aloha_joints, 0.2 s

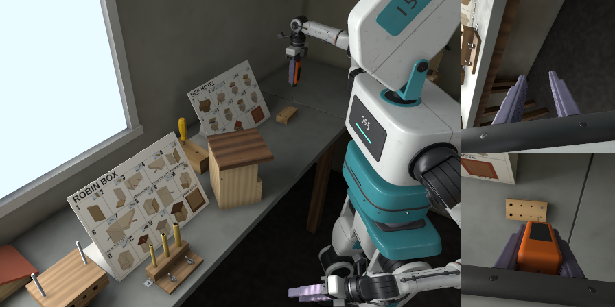R joints 87 114 -84 63 -90 94 -6, 113 -774 197, 0 1 -100, -70 -71 -1, 42. L joints -40 10 8 127 46 -45 70, 345 204 -10, 68 -38 -62, -69 -8 -72, 40. Torso joints 404. Base. Camera 608 787 985, -9 -79 -61, -99 13 -1
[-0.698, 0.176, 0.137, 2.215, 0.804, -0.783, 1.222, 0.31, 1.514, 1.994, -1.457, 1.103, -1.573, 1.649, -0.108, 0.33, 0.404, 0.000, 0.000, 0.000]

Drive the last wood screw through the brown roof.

[-0.698, 0.176, 0.139, 2.218, 0.804, -0.786, 1.225, 0.31, 1.525, 1.969, -1.450, 1.048, -1.595, 1.656, -0.136, 0.25, 0.403, 0.000, 0.000, 0.000]
